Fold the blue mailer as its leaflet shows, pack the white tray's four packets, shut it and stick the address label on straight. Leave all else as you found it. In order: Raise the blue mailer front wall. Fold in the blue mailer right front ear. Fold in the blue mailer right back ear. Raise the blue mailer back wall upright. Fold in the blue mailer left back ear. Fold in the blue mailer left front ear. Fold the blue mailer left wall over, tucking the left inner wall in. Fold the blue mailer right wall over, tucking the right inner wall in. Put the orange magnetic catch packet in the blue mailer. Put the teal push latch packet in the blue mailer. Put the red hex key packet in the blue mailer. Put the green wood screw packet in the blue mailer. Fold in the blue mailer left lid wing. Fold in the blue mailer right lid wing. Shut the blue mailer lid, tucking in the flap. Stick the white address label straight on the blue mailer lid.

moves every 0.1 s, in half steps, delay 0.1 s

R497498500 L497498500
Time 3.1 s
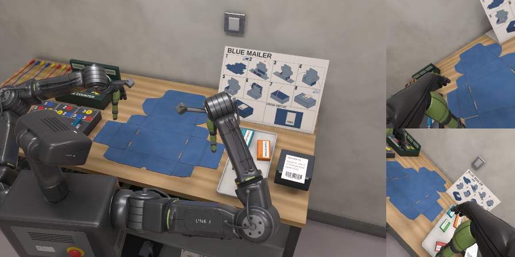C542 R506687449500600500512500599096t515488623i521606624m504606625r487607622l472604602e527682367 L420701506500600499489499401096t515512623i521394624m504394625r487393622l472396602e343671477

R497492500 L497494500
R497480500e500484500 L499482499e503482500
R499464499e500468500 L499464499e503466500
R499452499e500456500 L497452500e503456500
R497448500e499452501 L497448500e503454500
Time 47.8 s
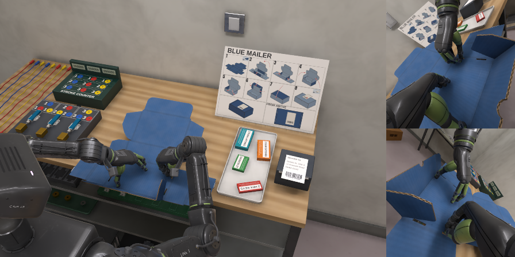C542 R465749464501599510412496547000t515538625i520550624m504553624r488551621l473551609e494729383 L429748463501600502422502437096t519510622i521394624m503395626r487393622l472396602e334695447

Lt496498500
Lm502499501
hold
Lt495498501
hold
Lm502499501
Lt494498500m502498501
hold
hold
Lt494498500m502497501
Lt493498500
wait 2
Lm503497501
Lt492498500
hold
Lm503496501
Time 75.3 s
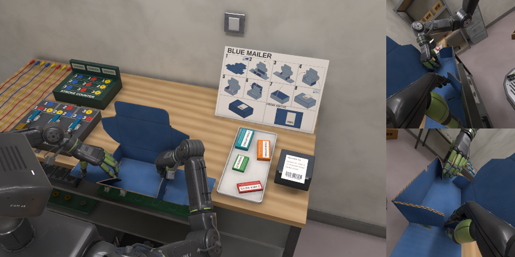C542 R464749460501600507414498551000t514541624i521554625m504554625r488553622l475552609e495731381 L403741458508600499401508511096t515513623i521394624m504393625r488393622l472396602e306690437

hold
L488486519500496494500t500494502i500508502m500506500r500506500l500504502
L471472535498494487500t500488501i500509501m500512500r500512500l500509505
L451472533498496479500i500508501m500512500l500508504
L436484523497498470500t500495500i500504500m500505500r500505500
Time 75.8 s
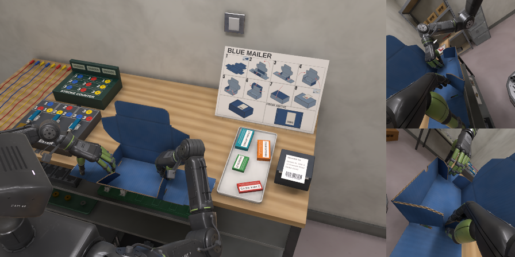C542 R464749460501600507414498551000t514541624i521554625m504554625r488553622l475552609e495731381 L398737462515599498401515508087t515504625i521402625m504402625r488402622l472401605e300691433

L424500506496498466500r500502500
L419514497497498465500t500495501i500505500m500502500e433508428
L417530503497500465500t500498500i500502500m500502500
L416546515497500465500t500495500i500501500
L416556524495500463500t500502499
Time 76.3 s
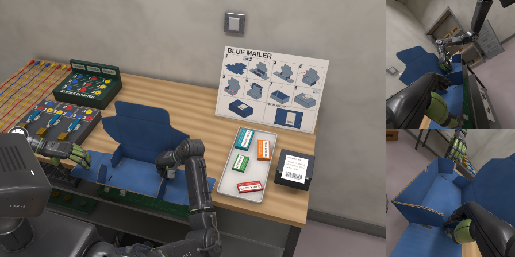C542 R464749460501600507414498551000t514541624i521554625m504554625r488553622l475552609e495731381 L377740463546589496412546506077t516499625i521407625m504406625r488405622l472404607e284695416

L419558526497500465500e498544479
L433556523498502466500e511566485
L448556518497502470500e524580492
L467562516496502472500e538588497
L488574510496504469500e561598507
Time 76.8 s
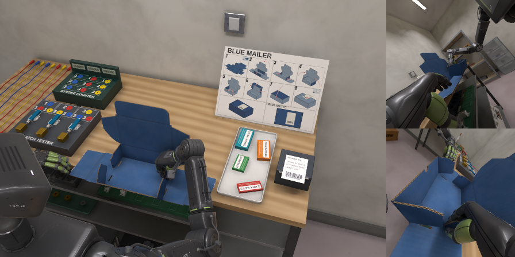C542 R464749460501600507414498551000t514541624i521554625m504554625r488553622l475552609e495731381 L358754468572569494431572505079t515501624i521406625m504406625r488405622l472404607e288713412

L513574504497504470500e574598511
L538558497497504476500e570582504
L551534492498504485500e549558496
L553508492498500493500e523536486
L545482492497496500500e497518476
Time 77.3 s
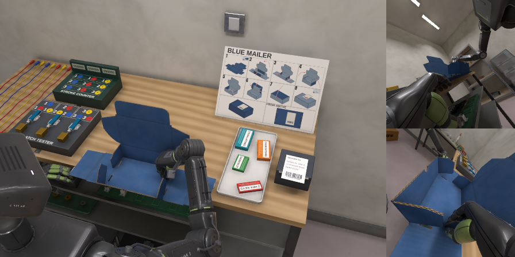C542 R464749460501600507414498551000t514541624i521554625m504554625r488553622l475552609e495731381 L364767467585551491449586505079t515501624i521406625m504406625r488406622l472404607e303732412

L528456496497494503500e479504467
L514444499496490504500e470500462
L513440501492484506500e468500455
L516442501489476506500m499499500e466500448
L518446501489470506500e466498445
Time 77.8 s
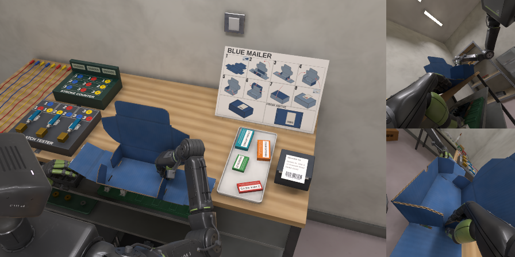C542 R464749460501600507414498551000t514541624i521554625m504554625r488553622l475552609e495731381 L371753466584555499445584493079t515501624i521406625m504407625r488406622l472404607e295732400

L521452498487468505500e471494446
L524454497485468505500m500498500e474492449
L528456496483468504500e478492456
L532460491480468501500e477488463
R503546497 L535464486479470500500m500501500
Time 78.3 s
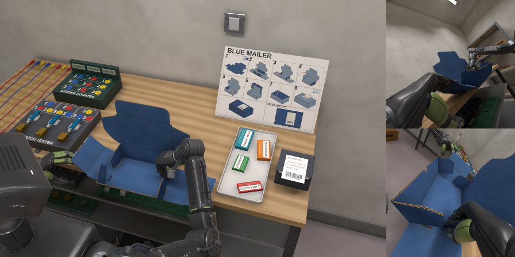C542 R464749460501600506414498551000t514541624i521554625m504554625r488553622l474552609e495731381 L377741464579559515448578464079t515501624i521408626m504405625r488406622l472404607e288730388

L536468484477472498500
L540472485479472497500
L543476482478472494500i501498499
L546482479478470491500i501497499
L548488476481470488500
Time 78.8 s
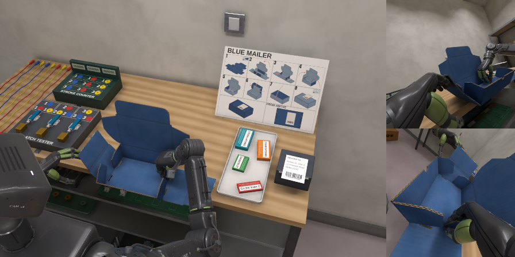C542 R464749460501600506414498551000t514541624i521554625m504554625r488553622l474552609e495731381 L386734459577560522462570439079t515501624i521407625m504406625r488406622l472404607e280716391

L550492475482470487500e512508525
L550494475484472488500
L550498481484476491500
L552500488488480495500i500501501
L548500498493486499500i500502501
